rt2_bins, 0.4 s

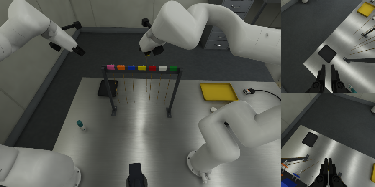R 491 -106 403, 53 18 -83, 31 -95 -1, 2. L 566 231 378, 28 -44 -85, -85 -53 0, 13. Camera -85 -9 802, 62 -7 -78, -11 -99 0

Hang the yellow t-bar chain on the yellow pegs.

0 116 142 126 126 135 73 254 128 128 128 128 128 128 218
